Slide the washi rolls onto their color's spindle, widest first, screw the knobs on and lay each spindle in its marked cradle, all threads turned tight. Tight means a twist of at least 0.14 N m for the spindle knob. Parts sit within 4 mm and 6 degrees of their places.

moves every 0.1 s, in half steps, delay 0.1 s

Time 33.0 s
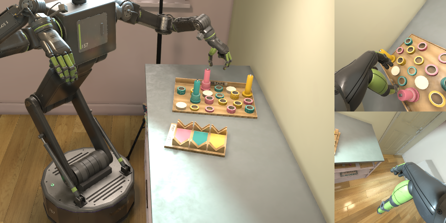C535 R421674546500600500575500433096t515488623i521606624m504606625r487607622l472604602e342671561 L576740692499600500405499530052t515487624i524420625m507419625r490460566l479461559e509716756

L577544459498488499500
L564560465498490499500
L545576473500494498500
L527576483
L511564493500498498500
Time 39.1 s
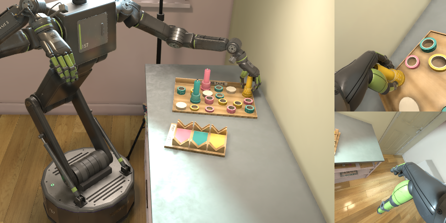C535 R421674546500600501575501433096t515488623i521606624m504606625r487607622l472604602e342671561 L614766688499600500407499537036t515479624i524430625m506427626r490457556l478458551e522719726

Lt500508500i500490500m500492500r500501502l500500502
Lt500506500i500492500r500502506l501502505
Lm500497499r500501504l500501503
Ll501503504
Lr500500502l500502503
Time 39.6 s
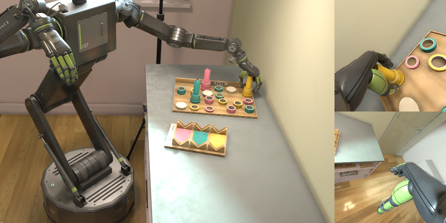C535 R421674546500600501575501433096t515488623i521606624m504606625r487607622l472604602e342671561 L614766688500600500407500537053t515487624i524420625m506419625r490459561l478460555e522719726

hold
Lr500500502
Lr500500502l501500501
Lr500500502l501499501
Lr500500502
L498494500
L498476500r500501501
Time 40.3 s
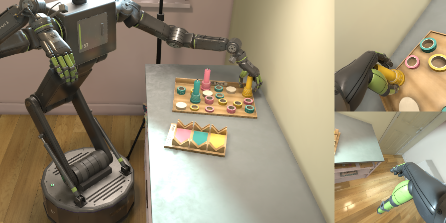C535 R421674546500600501575501433096t515488623i521606624m504606625r487607622l472604602e342671561 L614766688499600500407500536053t515487624i524419625m506419625r490459565l479461559e522719726

L499452502r500501501
L496424501
L489408498500502500500
L469410491500506500500
L446428482500510500500
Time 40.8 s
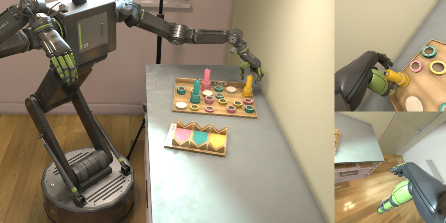C535 R421674546500600501575501433096t515488623i521606624m504606625r487607622l472604602e342671561 L612749687500600500407500537053t515487624i524419625m506419625r490460566l479461559e523714730

L424474473500514500500e480510546
L412518467500518500500
L408542466500520502500
L410548466500518502500
L412552465500518502500
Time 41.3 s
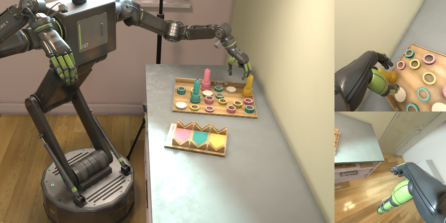C535 R421674546500600501575501433096t515488623i521606624m504606625r487607622l472604602e342671561 L591748679500600500414500551053t515487624i524419625m506419625r490460566l479461559e516720742

L412550465500518500500
L412548467500518500500
L417546468498516500500
L431538475499514502500
L451526483500510502500
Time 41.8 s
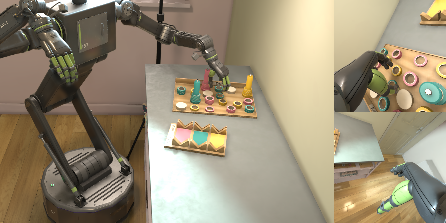C535 R421674546500600501575501433096t515488623i521606624m504606625r487607622l472604602e342671561 L568762670501600500423501563053t515487624i524419625m506419625r490460566l479461559e507727748

L475512491
L491504498500502500500
hold
hold
L502508501
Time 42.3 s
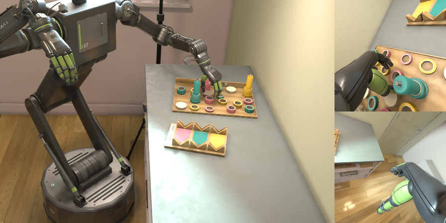C535 R421674546500600501575501433096t515488623i521606624m504606625r487607622l472604602e342671561 L563764669500600500425500566053t515487624i524419625m506419625r490460566l479461559e506728749

L504520499
L502526500
L500524500t500494500i500506500m500505500
L498520500t500498500i500501500m500500501
L498514500t501493500i500503500m500502500r500500499
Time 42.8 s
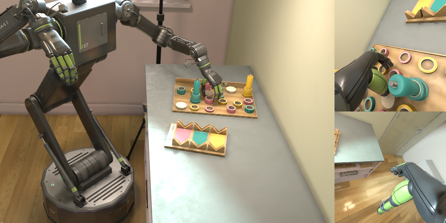C535 R421674546500600501575501433096t515488623i521606624m504606625r487607622l472604602e342671561 L564769668500600500425500566051t515487624i524420625m506420625r490460566l479461559e505729748

Lt500496500i500505500m500505500r500500501
L500500502t500496500i500505500m500505500
Lt500496500i500505500m500505500r500500501
Lt500496500i500504500m500504500
L500498500t500498500i500501500m500501500r500500499
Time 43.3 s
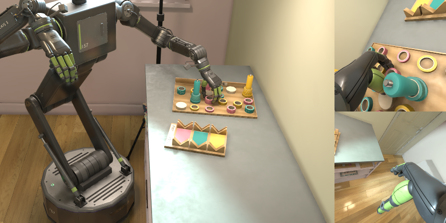C535 R421674546500600501575501433096t515488623i521606624m504606625r487607622l472604602e342671561 L564771668500600500425500566038t515480625i524427625m506426625r490460567l479461559e504730748

Lt500493499i500502500m500503499r500500498l500500499
Lt501488497i499504499m500505498r500500497l500500497
Lt501488497i499505499r500500497
L499494502t501487497i499508498m500507498r500500497l501500497
L499478502r500500497
L499456504r500500497l501499498
L499430515r500500497l500500498
